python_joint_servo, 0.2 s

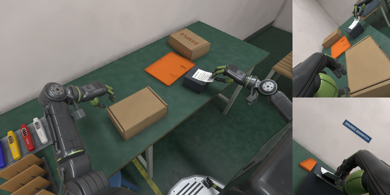R joints -25 23 28 120 86 -29 -52, 427 -351 854, 74 17 -65, 63 15 76, 0, tips 15 40 123, 24 53 125, 6 54 124, -10 41 58, -22 41 53. L joints 59 28 -31 62 92 -87 -66, 582 164 906, 6 -26 -96, -10 96 -26, 28, tips 15 -25 124, 24 -68 126, 6 -68 126, -10 -40 66, -22 -39 60. Torso joints 359. Base. Camera 135 282 1445, 52 -37 -77, -61 -79 -3
right.servo_j([-0.429, 0.403, 0.481, 2.098, 1.493, -0.506, -0.906])
right.gripper.move(0.000)
right.move_thumb(0.015, 0.040, 0.123)
right.move_index(0.024, 0.053, 0.125)
right.move_middle(0.006, 0.054, 0.124)
right.move_ring(-0.010, 0.041, 0.058)
right.move_little(-0.022, 0.041, 0.053)
left.servo_j([1.038, 0.485, -0.548, 1.077, 1.606, -1.524, -1.144])
left.gripper.move(0.028)
left.move_thumb(0.015, -0.025, 0.124)
left.move_index(0.024, -0.068, 0.126)
left.move_middle(0.006, -0.068, 0.126)
left.move_ring(-0.010, -0.040, 0.066)
left.move_little(-0.022, -0.039, 0.060)
torso.move(0.359)
base.move(0.000, 0.000, 0.000)

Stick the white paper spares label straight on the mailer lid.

right.servo_j([-0.460, 0.445, 0.547, 2.189, 1.416, -0.533, -0.736])
right.move_thumb(0.015, 0.042, 0.123)
right.move_index(0.023, 0.050, 0.124)
right.move_little(-0.021, 0.041, 0.053)
left.servo_j([1.038, 0.484, -0.548, 1.075, 1.606, -1.524, -1.146])
left.move_thumb(0.015, -0.026, 0.125)
left.move_middle(0.006, -0.068, 0.125)
left.move_little(-0.021, -0.039, 0.060)
